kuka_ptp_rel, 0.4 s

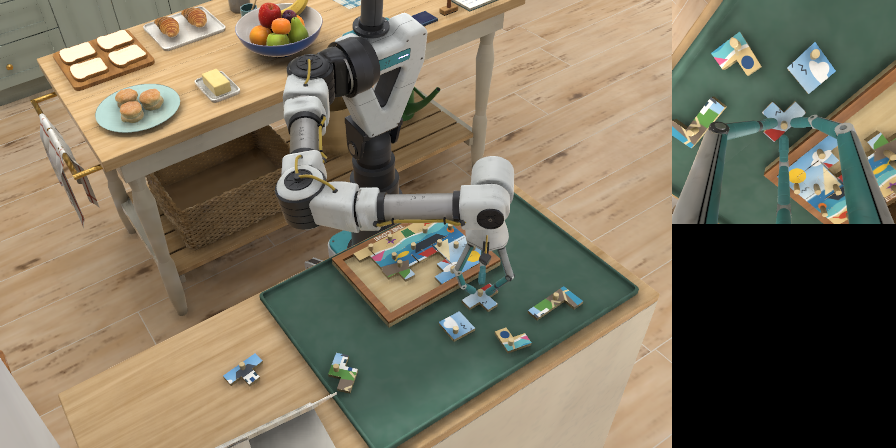R joints 94 38 -80 85 -94 97 31, 605 -137 43, 0 0 -100, -96 -27 0, 23, tips 0 -18 199, 16 9 199, -15 9 199. Torso joints 250. Base. Camera 1322 -860 1193, -64 35 -69, 53 84 -7

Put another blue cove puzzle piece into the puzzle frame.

PTP_REL {A1 -0.92, A2 0.14, A3 -0.29, A4 0.12, A5 -0.64, A6 -0.92, A7 -0.06}
GRIP(7.3)
SET_thumb({thumb_x 0.0, thumb_y 5.6, thumb_z -1.1})
SET_index({index_x -6.5, index_y -3.7, index_z -1.9})
SET_middle({middle_x 6.5, middle_y -3.7, middle_z -1.9})
